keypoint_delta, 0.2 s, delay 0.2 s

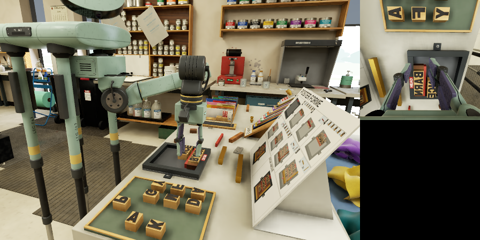R 34 286 630, 0 100 1, -95 -1 31, 41. Base. Camera 365, 0 29 96, 100 -2 0

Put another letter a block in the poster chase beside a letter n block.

R516503396502500498501501497 B500500500
